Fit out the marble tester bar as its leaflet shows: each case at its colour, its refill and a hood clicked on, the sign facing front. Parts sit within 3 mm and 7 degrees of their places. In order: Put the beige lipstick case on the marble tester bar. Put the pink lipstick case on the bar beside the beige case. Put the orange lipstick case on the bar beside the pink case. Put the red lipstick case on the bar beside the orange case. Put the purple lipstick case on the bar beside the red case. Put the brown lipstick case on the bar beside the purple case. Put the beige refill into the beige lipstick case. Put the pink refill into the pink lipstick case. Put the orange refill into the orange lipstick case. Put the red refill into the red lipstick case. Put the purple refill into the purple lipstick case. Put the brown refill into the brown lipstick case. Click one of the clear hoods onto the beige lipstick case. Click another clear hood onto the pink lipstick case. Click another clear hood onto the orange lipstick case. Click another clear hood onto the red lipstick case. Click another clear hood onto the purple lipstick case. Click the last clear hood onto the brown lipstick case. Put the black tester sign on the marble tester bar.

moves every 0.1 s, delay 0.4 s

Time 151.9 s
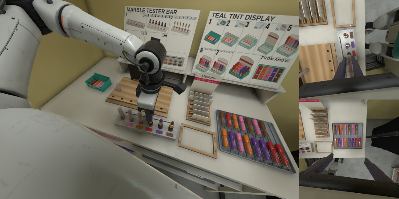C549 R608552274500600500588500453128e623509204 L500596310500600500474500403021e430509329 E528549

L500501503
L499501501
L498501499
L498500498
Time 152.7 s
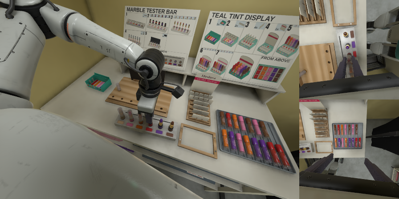C549 R608552274500600500588500453128e623509204 L499601310500600500474500403021e430512330 E528549

L504501500
L503501502
L501500503
L498501502
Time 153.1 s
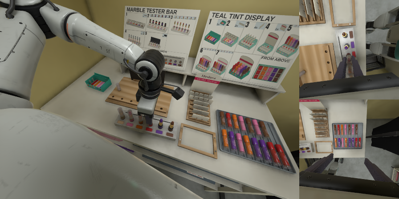C549 R608552274500600500588500453128e623509204 L499601309500600500474500403021e431511330 E528549

L497501500
hold
hold
hold
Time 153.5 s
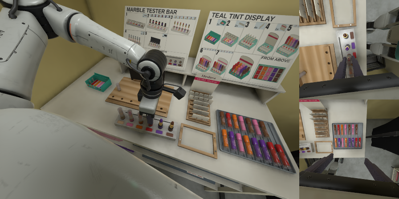C549 R608552274500600500588500453128e623509204 L501601310500600500474500403021e432512330 E528549

L500503500
L500506500
L500507500
L500509500
L499506500
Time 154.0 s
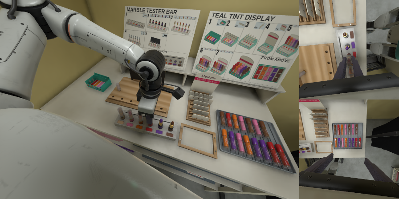C549 R608552274500600500588500453128e623509204 L500601310500600500474500403021e431512330 E528549

L500501499
hold
L500501499
hold
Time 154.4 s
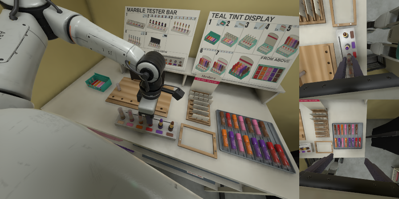C549 R608552274500600500588500453128e623509204 L500602310500600501474501403021e431512331 E528549

hold
L500501500499500500513
hold
hold
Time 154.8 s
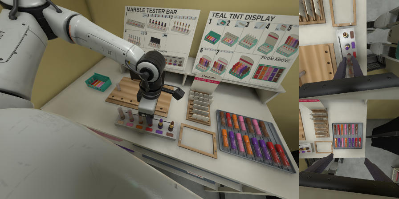C549 R608552274500600500588500453128e623509204 L500602310500600500474500403021e431512330 E528549

hold
L500497500
L500486500
L500474502500499500500
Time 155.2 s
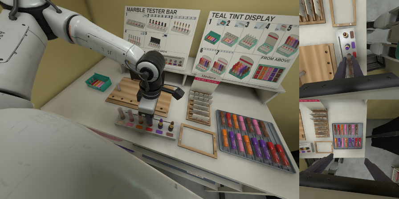C549 R608552274500600500588500453128e623509204 L500602310500600500474500403034e431513330 E528549

L500463509500493500500e491481492
L500460519500486500500
L501474534500483500500
L501493547500483500500
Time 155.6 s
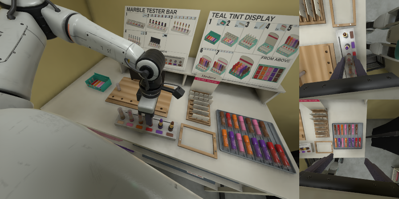C549 R608552274500600500588500453128e623509204 L500599310500600500474500403034e430512330 E528549

L500505553500483501500
L501509553501483500500
L501510552501483500500e508506504
L501510553501483500500e512504504
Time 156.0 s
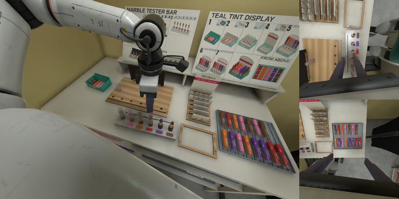C549 R608552274500600500588500453128e623509204 L500585322500600500495500400034e425507327 E528549

L501510554501483500500
L501510554501483500500
L501511553501483500500
L502511551501484500500
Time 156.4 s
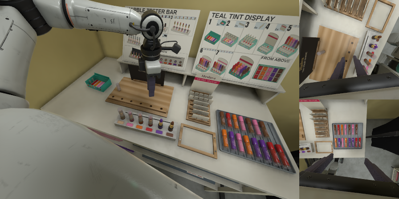C549 R608552274500600500588500453128e623509204 L500588342500600499519499402034e427510329 E528549

L502513543502487500500
L501516531502490500500
L501516516502494500500
L501513505
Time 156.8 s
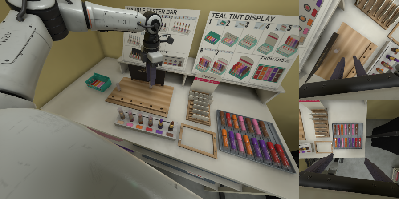C549 R608552274500600500588500453128e623509204 L501592369500600498547499412034e438516332 E528549

L500507501501500500500
L500503500
hold
hold
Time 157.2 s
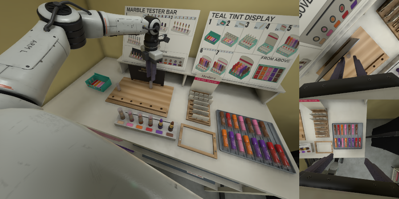C549 R608552274500600500588500453128e623509204 L501598380500600499558499418034e443520333 E528549

hold
L500507501
L500515501
L500522500
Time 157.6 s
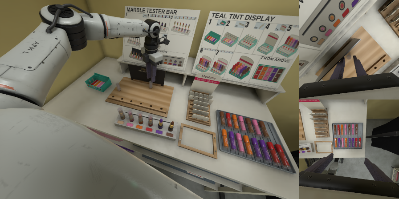C549 R608552274500600500588500453128e623509204 L501600380500600500558500418034e443520333 E528549

L501524500
L500521500
L500514501
L500506500
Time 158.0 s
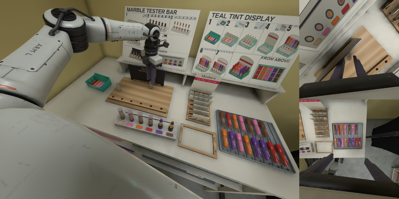C549 R608552274500600500588500453128e623509204 L501604380500600500558500418034e444522333 E528549

hold
L500500500
L500500501500500500476
hold
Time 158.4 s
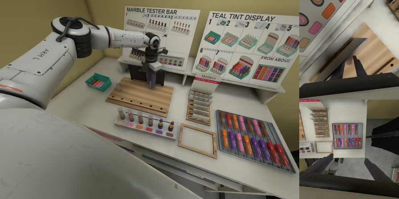C549 R608552274500600500588500453128e623509204 L501612380500600500558500418034e445526334 E528549

hold
hold
hold
hold
L500498499
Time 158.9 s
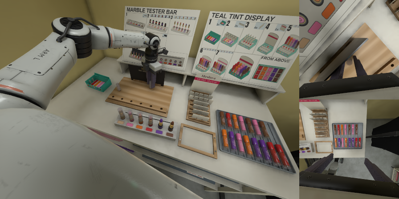C549 R608552274500600500588500453128e623509204 L501612380500600500558500418034e445527334 E528549

L501490493500503500500
L502482485500507500500
L504480471500511500500e486481497
L505482458499514500500
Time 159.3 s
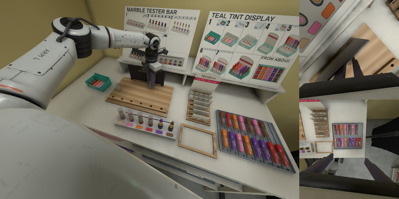C549 R608552274500600500588500453128e623509204 L501612380500600500558500418021e445527334 E528549

L507483452499516500500
L507484451499516501500
L507484451499516501500
L507483451499516500500
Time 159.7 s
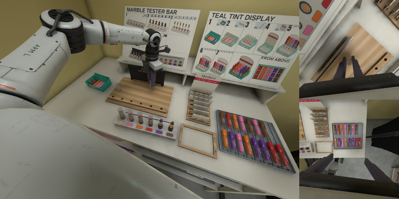C549 R608552274500600500588500453128e623509204 L502606373500600501549501413021e440521333 E528549

L507483451499516500500
L507484451499515500500e502486496
L507484451499515500500e505485496
L507484452499516501500
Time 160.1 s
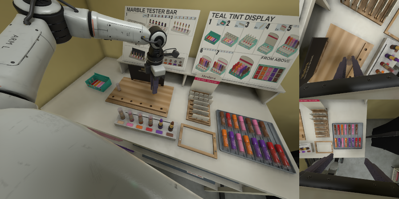C549 R608552274500600500588500453128e623509204 L505599351500600501526501403021e435515331 E528549

L507484452499516501500
L507485454498515500500
L505493464499513500500
L503501475499510500500
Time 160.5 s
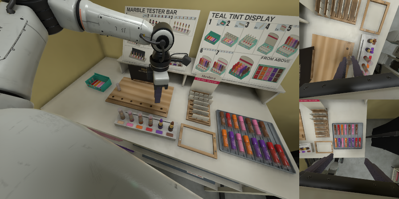C549 R608553274500600500588500453128e623509204 L508592330500600501502501400021e434509329 E528549

L502506488499506500500
L501507497
L500505500
hold
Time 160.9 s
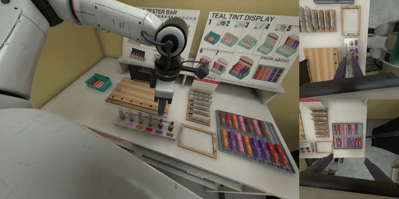C549 R608553274500600500588500453128e623509204 L511586310500600501480501402021e439504328 E528549

hold
hold
hold
L501502499
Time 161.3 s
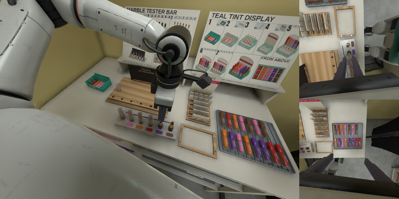C549 R608553274500600500588500453128e623509204 L511588307500600500474500403021e441505329 E528549

L502504499
L502502499
hold
L500503500
L500508500
hold
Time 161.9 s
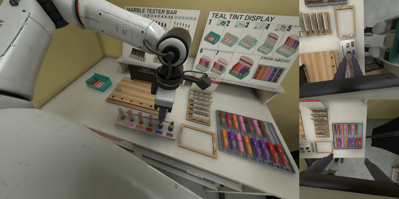C549 R608553274500600500588500453128e623509204 L512589307500600500474500403021e442506329 E528549

L500502500e500497499
hold
hold
L500506500
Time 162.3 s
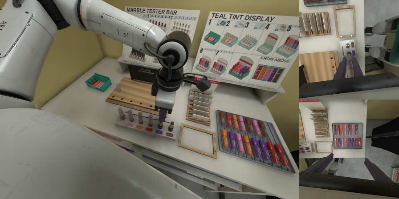C549 R608553274500600500588500453128e623509204 L512591307500600500474500403021e442506329 E528549

L500512500
L500511500
L500507501
L500504502
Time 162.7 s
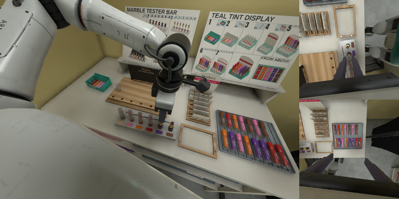C549 R608553274500600500588500453128e623509204 L512592307500600500474500403021e443506329 E528549

L500501503
L499500502
L498500499
L498501497
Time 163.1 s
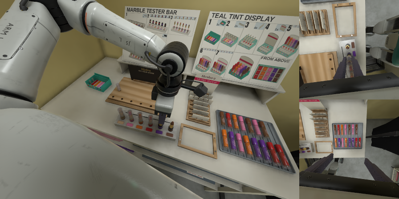C549 R608553274500600500588500453128e623509204 L512596307500600500474500403021e443508330 E528549

L499500497
L501500497
L502500498
L503500499
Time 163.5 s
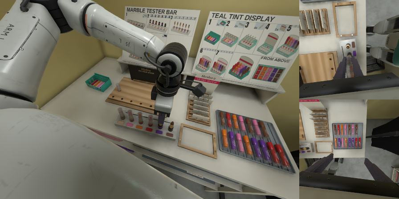C549 R608553274500600500588500453128e623509204 L511596307500600500474500403021e443508330 E528549

L503500501
L502501502
L501501503
L499501502
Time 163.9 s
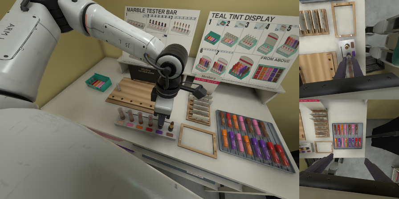C549 R608553274500600500588500453128e623509204 L512596306500600500474500403021e444508330 E528549

L498501500
L498501499
hold
hold
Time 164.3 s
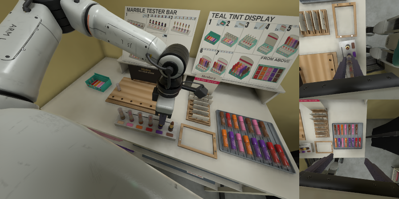C549 R608553274500600500588500453128e623509204 L513597307500600500474500403021e444508330 E528549

hold
L500502500
L500505500
L500507500
L500506500
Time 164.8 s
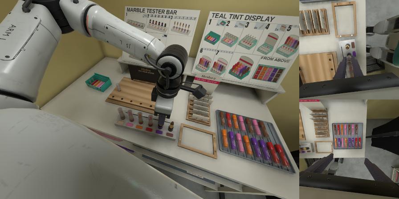C549 R608553274500600500588500453128e623509204 L512597307500600500474500403021e444509330 E528549

L500499500
L500494500
L500494500
hold
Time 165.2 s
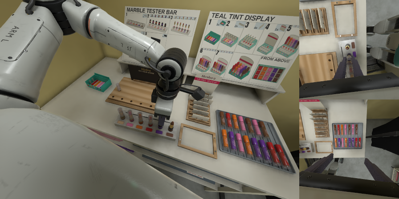C549 R608553274500600500588500453128e623509204 L512599307500600500474500403021e444509330 E528549

hold
hold
L500503500
L500507500
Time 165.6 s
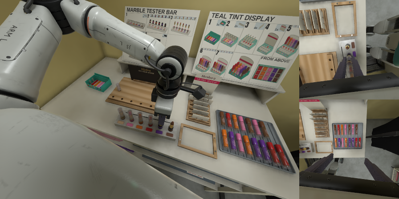C549 R608553274500600500588500453128e623509204 L512598307500600500474500403021e444509330 E528549

L500507500
L500504500
L500497500
L500492500
L500493500
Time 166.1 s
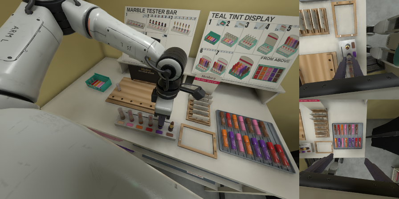C549 R608553274500600500588500453128e623509204 L512599307500600500474500403021e444510330 E528549

hold
hold
hold
L500504500
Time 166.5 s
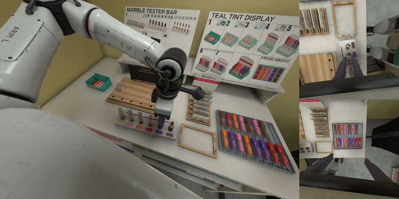C549 R608553274500600500588500453128e623509204 L512598307500600500474500403021e444509330 E528549

L500508500
L500508500
L500505500
L500497500
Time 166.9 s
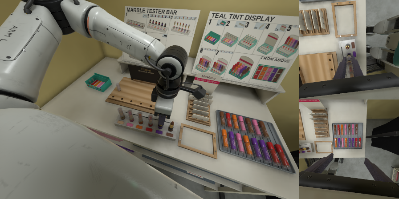C549 R608553274500600500588500453128e623509204 L512598307500600500474500403021e444509330 E528549

L500490500e499492497
L500491500
hold
hold
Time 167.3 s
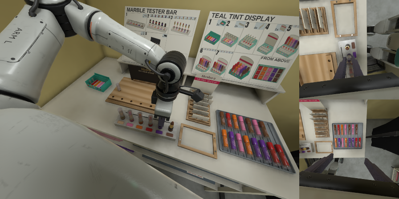C549 R608553274500600500588500453128e623509204 L512600307500600500474500403021e444510331 E528549

hold
L499501500
L499503501
L499505501
L500506500
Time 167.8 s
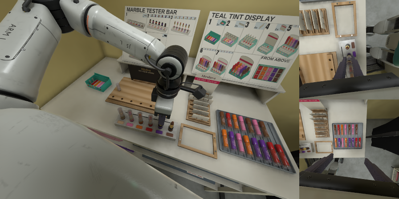C549 R608552274500600500588500453128e623509204 L512597307500600500474500403021e444508330 E528549

L500506500
L500505500
L500503502
L500501503
